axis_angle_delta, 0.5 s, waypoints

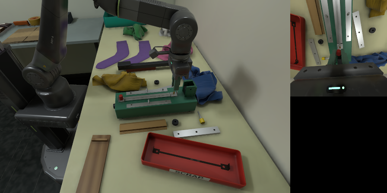R 654 -59 125, 0 0 -100, -20 98 0, 15. Base. Camera 597 -527 529, -10 70 -71, 99 10 -4

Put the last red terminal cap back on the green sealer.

position: -0.3 0.5 -1.2; rotation: 0.82 0.53 -0.20 0.2; gripper: 0.0
base: 0.0 0.0 0.0
